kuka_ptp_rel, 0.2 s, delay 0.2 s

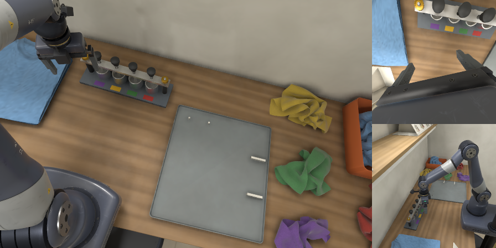R joints -21 30 92 0 58 -5, 458 153 216, 0 0 -100, 44 -90 0, 110. Torso joints 581. Base. Camera 140 -228 812, 39 1 -92, 28 -95 11

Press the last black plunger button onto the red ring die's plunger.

PTP_REL {A1 -0.13, A2 0.01, A3 0.05, A4 -0.25, A5 -0.09, A6 0.54}
